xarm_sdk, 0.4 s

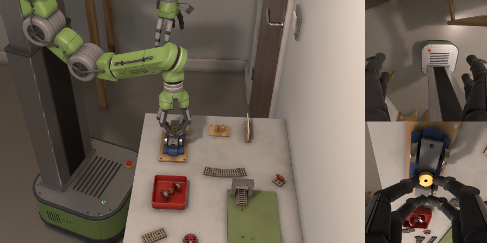R 537 -224 77, 10 -18 -98, 86 50 0, 18, tips 18 -17 147, 18 17 146, -18 8 143, -18 -6 142. L 350 169 160, 0 0 -100, 0 -100 0, 126, tips 18 74 147, 18 -74 147, -18 -74 147, -18 74 147. Base. Camera 982 -1265 1148, -28 69 -67, 93 38 1
right.set_servo_cartesian([536.8, -224.3, 77.1, -179.8, 11.6, 120.2])
right.set_gripper_position(123)
right.move_thumb(17.9, -16.9, 146.8)
right.move_index(18.4, 17.4, 146.2)
right.move_middle(-18.4, 7.5, 142.6)
right.move_ring(-18.4, -5.9, 142.5)
left.set_servo_cartesian([350.4, 168.9, 159.9, -180.0, 0.1, 0.0])
left.set_gripper_position(850)
left.move_thumb(18.4, 74.0, 146.6)
left.move_index(18.4, -74.1, 146.5)
left.move_middle(-18.4, -74.1, 146.5)
left.move_ring(-18.4, 74.1, 146.5)
base.move(0.0, 0.0, 0.0)

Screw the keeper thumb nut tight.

right.set_servo_cartesian([522.9, -224.9, 77.6, -179.8, 11.7, 67.2])
right.set_gripper_position(24)
right.move_thumb(18.1, -7.1, 143.3)
right.move_index(18.4, 5.2, 141.2)
right.move_middle(-18.4, 5.1, 141.6)
right.move_ring(-18.4, -3.5, 141.5)
left.set_servo_cartesian([350.2, 168.9, 159.9, -180.0, 0.0, 0.0])
base.move(0.1, 0.2, 0.0)
